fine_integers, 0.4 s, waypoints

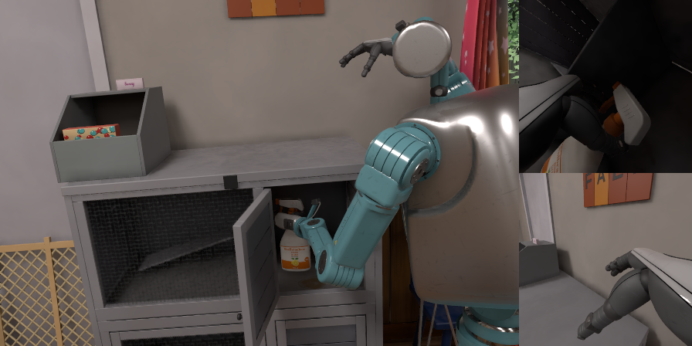R 499 -194 1196, 48 58 -66, 88 -34 34, 96, tips 15 -12 123, 21 106 124, 4 106 125. L 676 -37 717, 58 -80 -14, -81 -59 0, 73, tips 15 -2 125, 21 -90 125, 4 -91 125. Camera -240 949 1218, 71 -66 -25, -70 -71 -8
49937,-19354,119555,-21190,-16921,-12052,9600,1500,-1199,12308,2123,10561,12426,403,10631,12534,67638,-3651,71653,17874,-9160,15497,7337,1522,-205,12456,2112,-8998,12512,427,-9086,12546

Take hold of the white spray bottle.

49936,-19347,119556,-21189,-16922,-12052,9600,1500,-1198,12309,2123,10560,12426,402,10630,12534,67620,-3586,71648,17878,-9155,15498,4343,1524,-1668,12448,2134,-7742,12517,427,-7904,12481
